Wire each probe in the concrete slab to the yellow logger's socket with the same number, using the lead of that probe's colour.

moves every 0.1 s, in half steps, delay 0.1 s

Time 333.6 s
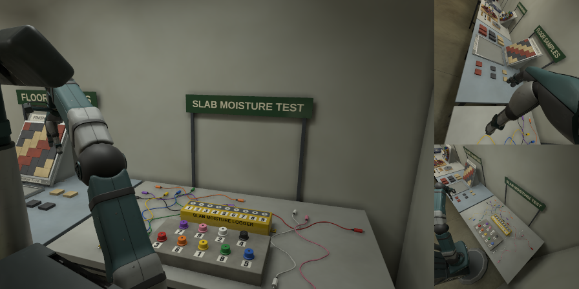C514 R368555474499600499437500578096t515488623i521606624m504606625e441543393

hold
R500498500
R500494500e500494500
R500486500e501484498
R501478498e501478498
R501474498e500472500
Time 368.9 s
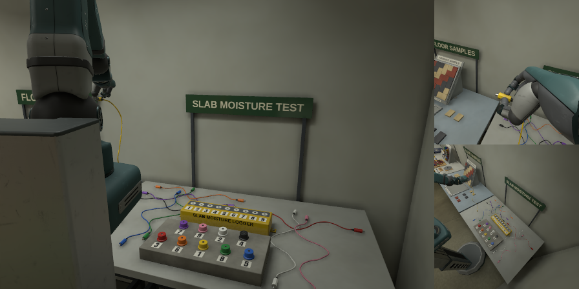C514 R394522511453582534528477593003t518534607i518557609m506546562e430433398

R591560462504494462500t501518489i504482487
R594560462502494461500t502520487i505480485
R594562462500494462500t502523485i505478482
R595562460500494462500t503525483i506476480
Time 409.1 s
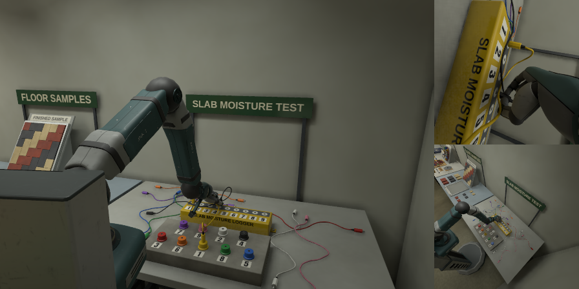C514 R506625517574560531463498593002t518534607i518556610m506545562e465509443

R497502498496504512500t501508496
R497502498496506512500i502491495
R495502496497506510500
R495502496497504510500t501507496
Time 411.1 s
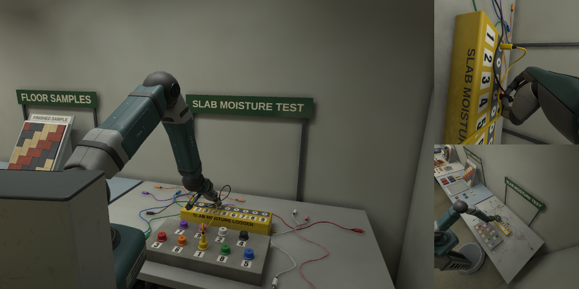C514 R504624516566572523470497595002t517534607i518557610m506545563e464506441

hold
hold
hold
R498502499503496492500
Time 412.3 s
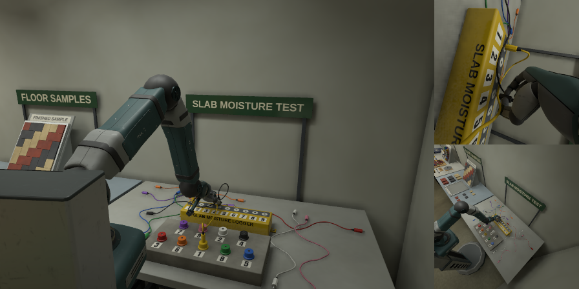C514 R504623517573561531463497593002t517534607i518557610m506545563e464508442

hold
R500502500500502503500
R500508500
R500510500
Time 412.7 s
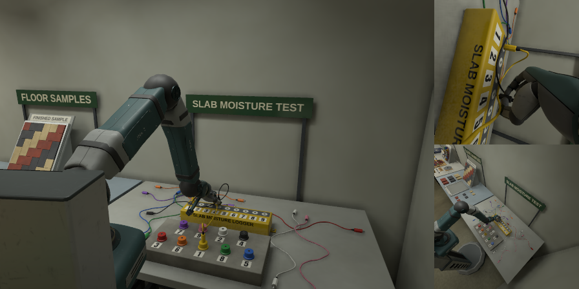C514 R504624517572562531464496593002t517534607i518557610m506545563e464508442

R500510500
R500508500
R498508499
hold
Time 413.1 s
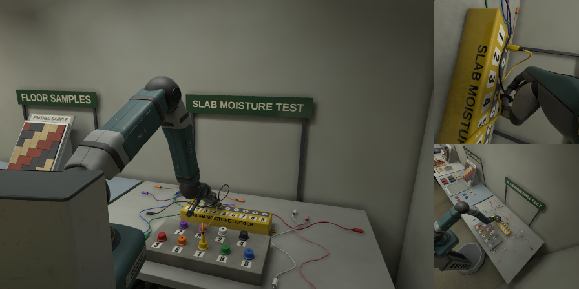C514 R504625517572562531464495593002t517534607i518557610m506545563e465509443

hold
hold
R501508498
R501512498
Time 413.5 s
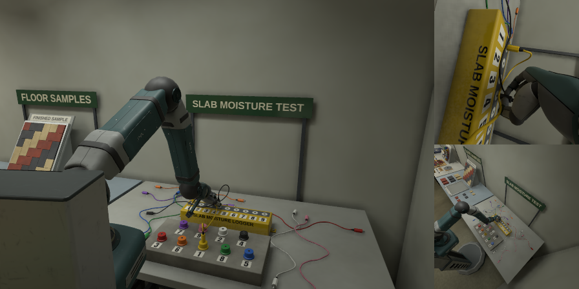C514 R504625517572562531464495593002t517534607i518557610m506545563e465510443

R501514498
R501514498
R502516497
R501518496
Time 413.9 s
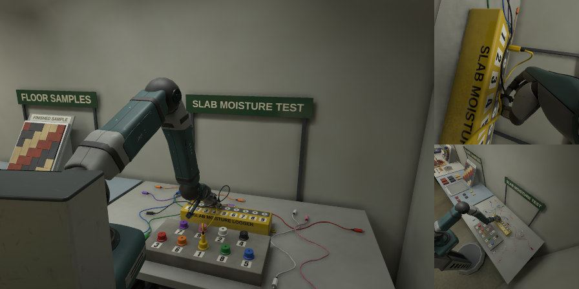C514 R504626517572562531464495593002t517534607i518557610m506545563e465510444

R501518496
hold
hold
R502506497500500500500
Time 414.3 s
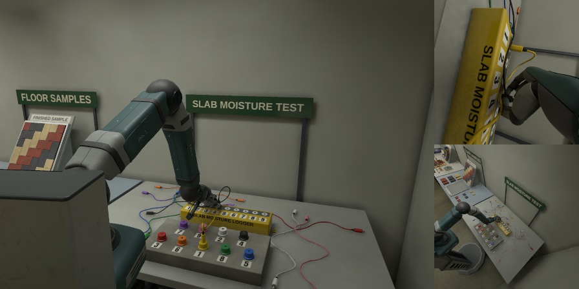C514 R504627517572562531464495593001t517535607i518557610m506545563e465511444

R501502498t505527481i507473478
Rt504520487i505480484m500499503
Rt501505497i501497494m500499506
Rt500492499i499510497m500498508
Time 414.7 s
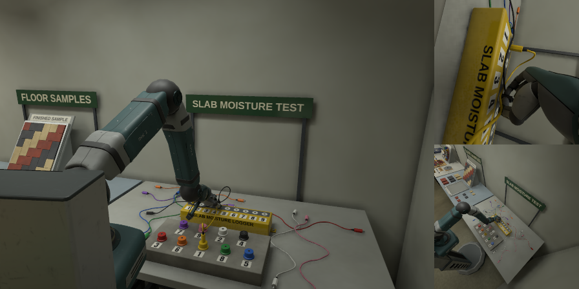C514 R504627517572562531464495593001t517535607i518557610m506544565e465511444

Rt500490499i499512497m500499505
R499500502t501488501i499512499m500500502
Rt500494501i499506500m500501504
Rt500499500i500501500
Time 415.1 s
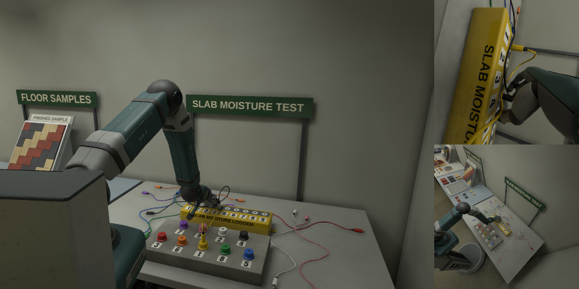C514 R504627517572562531464495593018t517524607i517570607m506543571e465511444

R496496499t500501500i500499501
R471478498500496500500
R450456496502492501500
R451426497499496507500i500499500
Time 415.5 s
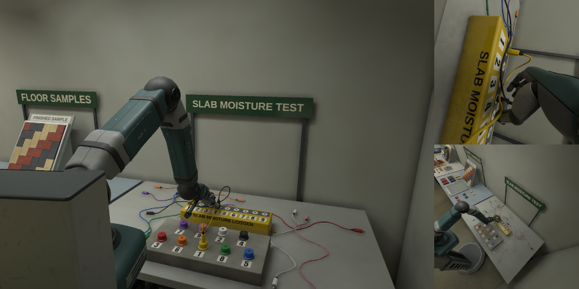C514 R500624517571562533462495592017t517525606i517569608m506544574e464509444

R460402502498502516500
R459392504497506526500
R447394506500510533500
R433408508499512540500
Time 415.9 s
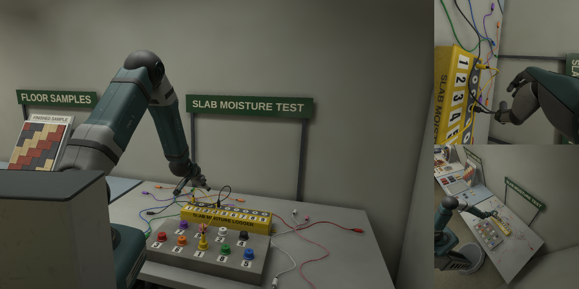C514 R490604517563572531465490593016t517525607i517568608m506544574e456493433

R420428511497514543500
R409460512496516548500
R401490516496518548500
R401520516493518545500
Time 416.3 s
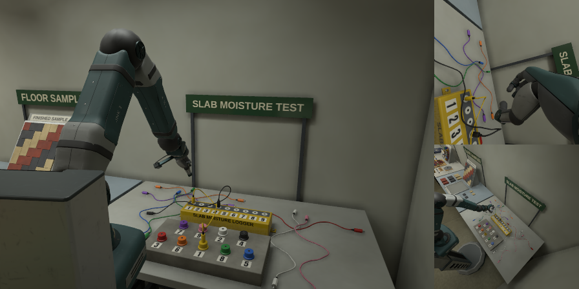C514 R472592518539589523480483597016t517525607i517568608m506544574e447482422

R404544516492518542500
R409566515492518539500
R418582514492520537500
R428592514491520534500
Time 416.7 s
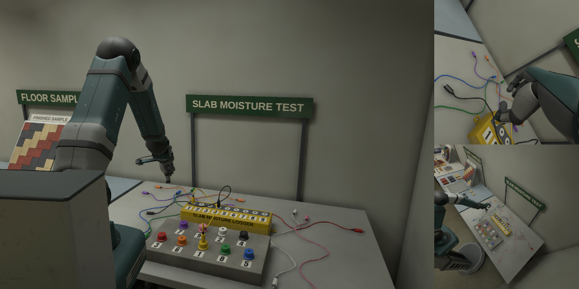C514 R451603521512598514498486599016t517525607i517568608m506544574e442486428

R437596512491520528500
R450590509491518524500
R462582506492516519500
R476568504493514515500
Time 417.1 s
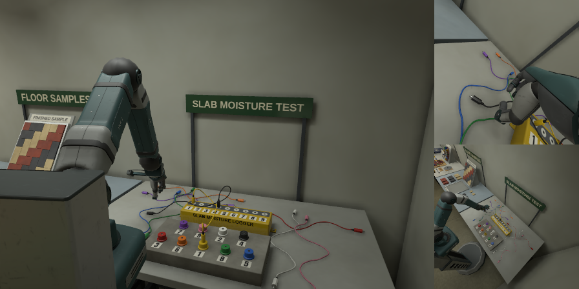C514 R439623523494600506514495599016t517525607i517568608m506544574e439497441

R485554503494510511500
R493530502496506505500
R498510499499502502500
hold
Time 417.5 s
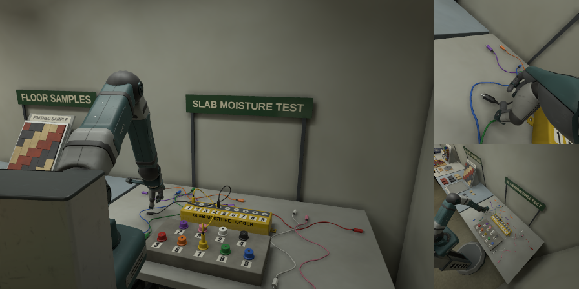C514 R435633523487599503521500598016t517525607i517568608m506544574e438506447

hold
hold
hold
R483514502500496500500
R468530505498492499500
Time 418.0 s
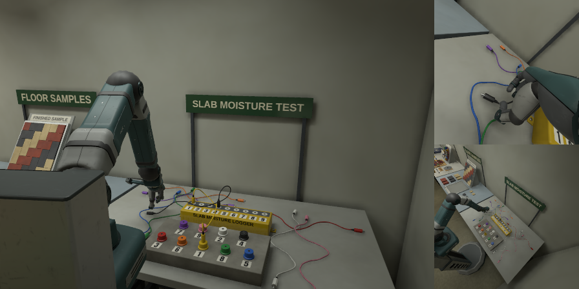C514 R435633523487599503521500598016t517525607i517568608m506544574e438506447

R471538505
R480536502500496500500
R492528501
R494522501t500505500i500495500
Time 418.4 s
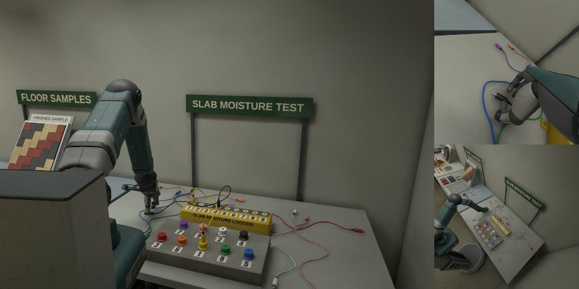C514 R430641524488599502517500599016t517525607i517568608m506544574e435511451

R497512500
Ri500495500
Ri500495500
Rt500501500i500495500
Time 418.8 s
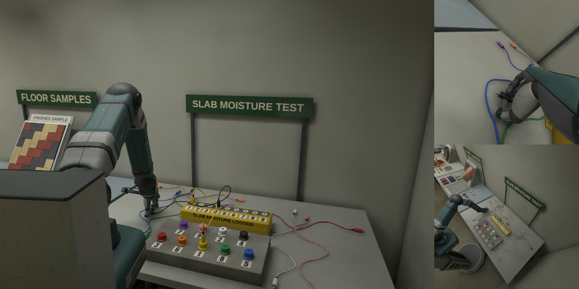C514 R429643524488599502516500599009t517530607i518564608m506544574e435513452

Rt501502500i501495500
Rt501503500i501495500
Rt500504500i501495500
Ri501495500
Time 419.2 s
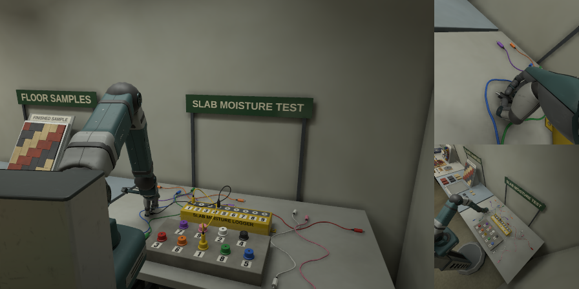C514 R429643524487599502516500599003t518533607i519557608m506544574e435513452

Rt500499499i500499499
Rt500502498i500497497m500500499
Rm500500497
R500500500502502501500t500504498i500497498
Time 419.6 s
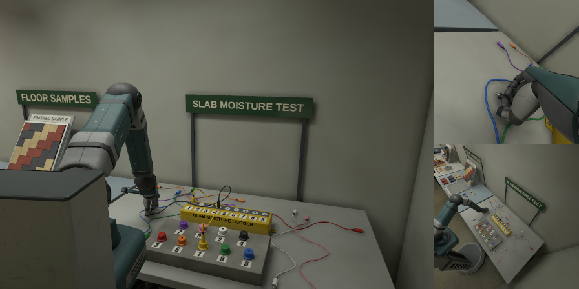C514 R429643524487599502516500599003t518532607i518557608m507544573e435513452

R501500498503516512500m500500497
R501502498506532525500m500500497
R502502497513542533500m500500497
R504504495516546538500m500500497
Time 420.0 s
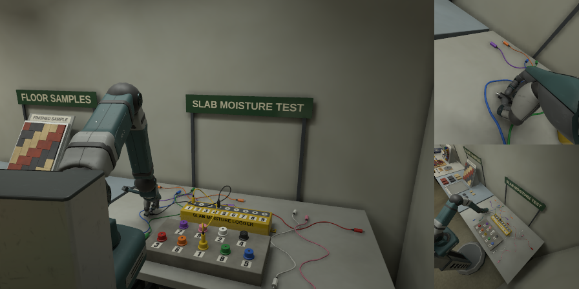C514 R429643524473596511536499593003t518533607i518558608m507544569e436514452

R502504497520544539500
R501504496525542540500
R501506496529538541500
R501506496532532537500
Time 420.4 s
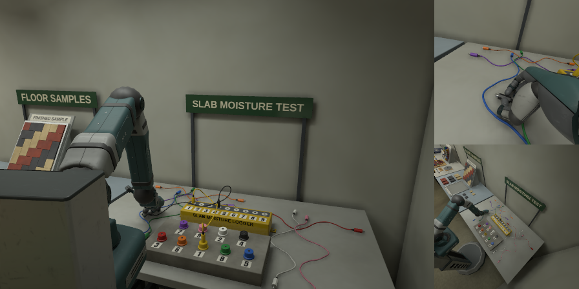C514 R429643524456583534561500579003t518533607i518558608m507544567e436517453

R500504497531524532500
R500504497527518527500
R501504498516510515500
R500502500505504507500
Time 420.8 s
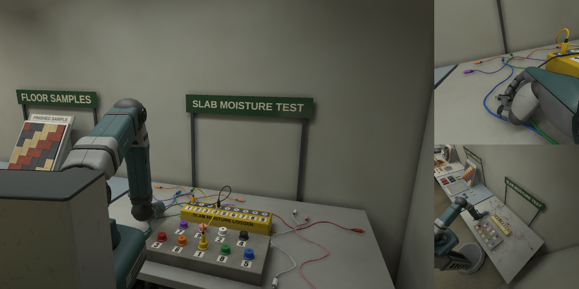C514 R428643525447562558573500568003t518533606i518558608m507544567e436526457

hold
hold
Rt500504498i501493497
Rt501512493i503486492
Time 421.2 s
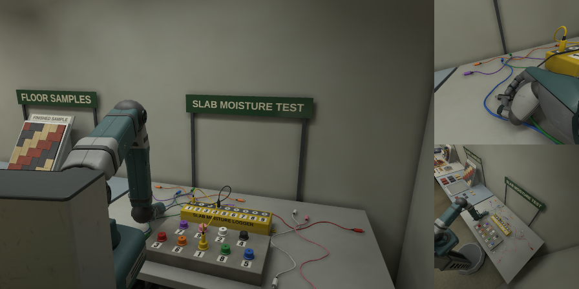C514 R428643525446561558574500568003t518533606i518558608m507544567e436526457

Rt503521487i505479485m500500499
Rt503525483i506475481m500500498
R500498500m500500497
R500490500t503526482i506475480
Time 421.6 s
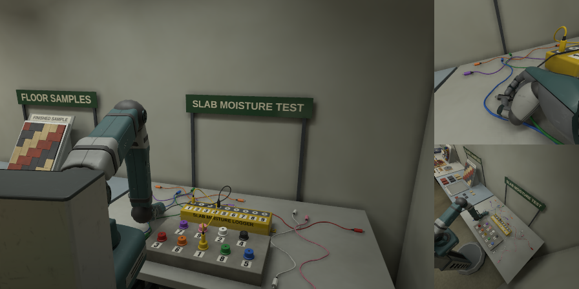C514 R428643525446561558574500568002t518533607i518557609m507544565e436526457

R501460498t503527481m500501498
R504428498i506474479
R508402496
R512386491500502500500
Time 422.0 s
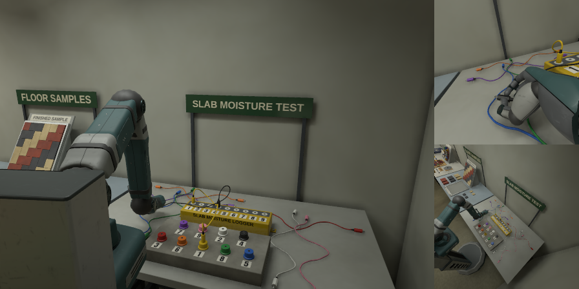C514 R429632524447562558574500567003t518533608i519556609m507545564e437519454

R521380486501502496500
R529380482499500492500
R536382477497498485500
R540384475496496479500
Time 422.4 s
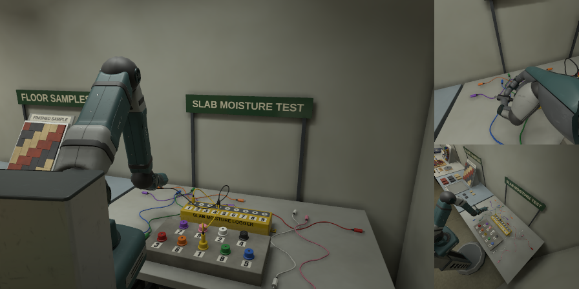C514 R434606521450564558574497567003t518533608i519556609m507545563e438497440

R544386473497494475500
R545388472497494472500
R548390471493492469500
R548390471493490467500
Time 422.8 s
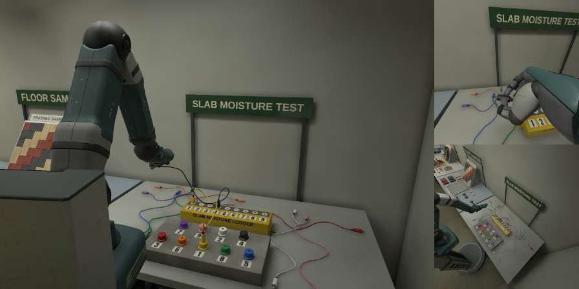C514 R444582515461574555570485570003t518533608i519556609m507545563e440479418

R551392471492490465500
R553396468490490464500
R562406463488490463500
R573420456488492460500
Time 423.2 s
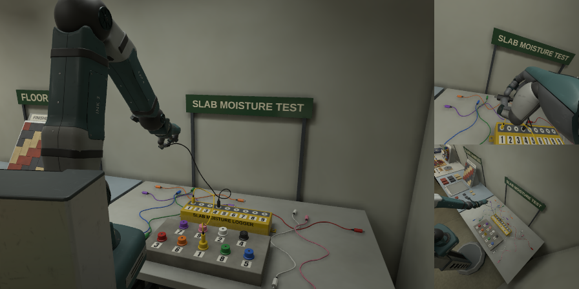C514 R456560508479585548558472576003t518533608i519556609m507545563e439470395

R582438450487494462500
R592456445484496462500
R598470442482498461500
R602482441481498462500
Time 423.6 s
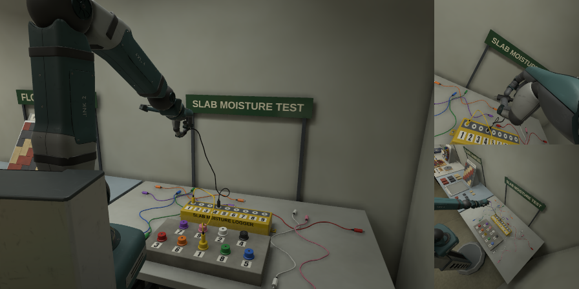C514 R475548497503593538546465582003t518533608i519556609m507545563e436468380

R602494438480500464500
R604504439479500466500
R604514439477500467500
R604524439476500469500
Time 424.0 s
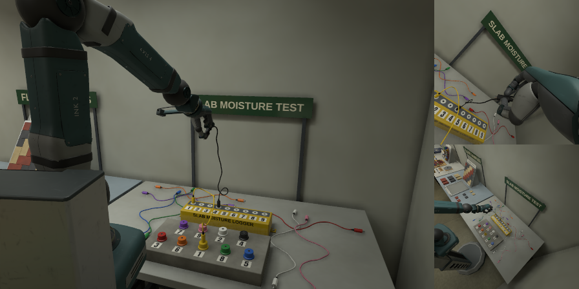C514 R496547484527593524536467587003t518533608i519556609m507545563e435468376

R602538438476500469500
R597550441475498470500
R586566448475496473500
R572584457474492475500t503529479i506474478m500500499
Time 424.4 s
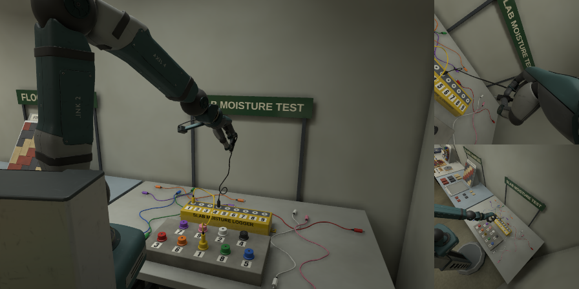C514 R517555471547588509528476593003t518533608i519556609m507545563e438468380

R548604471476488476500
R528618484478484480500
R513624490481484482500
R505626497484484485500
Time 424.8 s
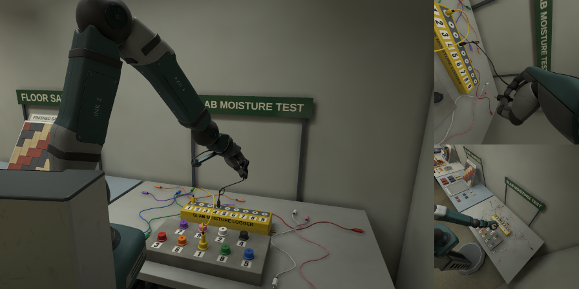C514 R526577466560580500515489598003t518533608i519556610m507545563e450471392

R501626498489488489500
R500622500493492492500
R497610500
R497594500
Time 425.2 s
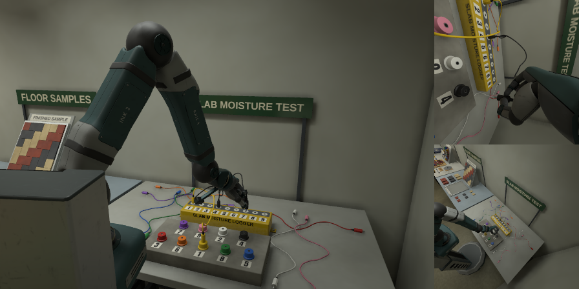C514 R527604465566575499507495600003t518533608i519556610m507545563e466481409

R498576499
R498558499
R499532502
hold
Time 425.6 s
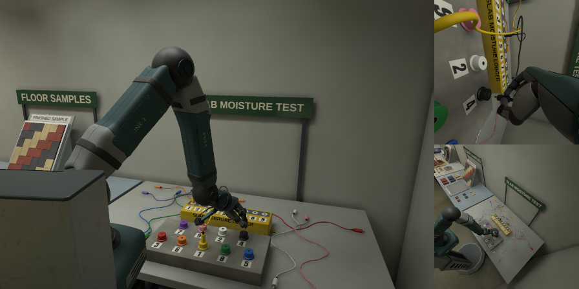C514 R527619465566575499507495600003t518533608i519556610m507545563e477492419

hold
hold
hold
hold
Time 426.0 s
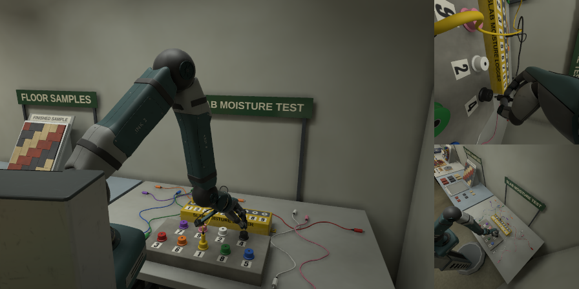C514 R527619466566575499507495600003t518533608i519556610m507545563e477493420

hold
R496502499499500502500
R492504497
R494508498499500502500
R497510500
R500510500
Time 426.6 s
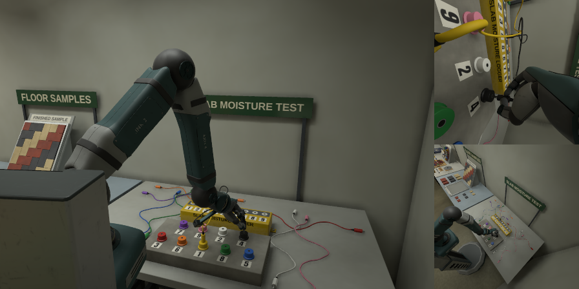C514 R526620465565576499507496600003t518533608i519556610m507545563e477494421

R500508500
R500508500
R500508500
hold
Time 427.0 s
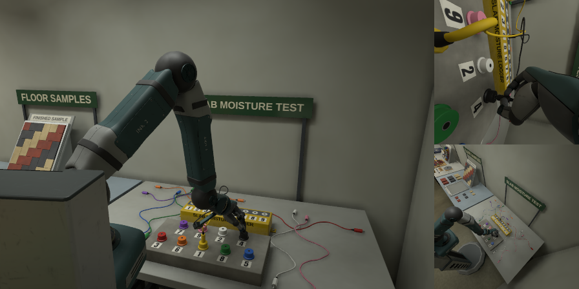C514 R526622465565576499507496600003t518533608i519556610m507545563e478495422

hold
R498508499
R500512497
R500512497
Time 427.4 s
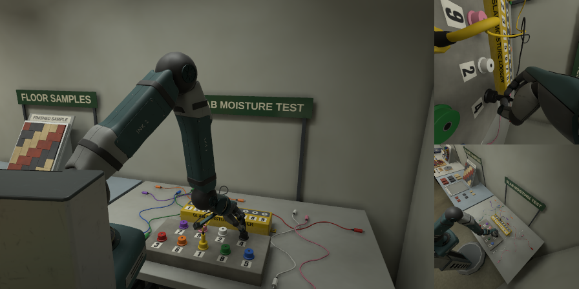C514 R526622465565576499507496600002t518533608i519556610m507545563e478495422

R500514497
R500514497
R500516497
R500516497
